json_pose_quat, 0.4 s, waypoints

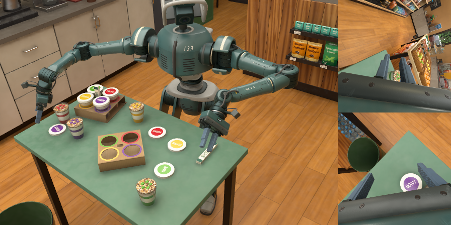R 542 -552 142, 34 -30 -89, -74 -67 -5, 104. L 588 307 238, 91 -1 -41, 31 -66 69, 24. Base. Camera 1454 598 1048, -73 -36 -58, -40 91 -6
{"right": {"position": [0.542, -0.552, 0.142], "rotation": [0.069, 0.887, -0.401, 0.220], "gripper": 0.104}, "left": {"position": [0.588, 0.307, 0.238], "rotation": [0.226, 0.767, 0.345, 0.491], "gripper": 0.024}, "base": [0.000, 0.000, 0.000]}

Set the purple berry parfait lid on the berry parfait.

{"right": {"position": [0.528, -0.546, 0.152], "rotation": [0.074, 0.821, -0.533, 0.191]}}
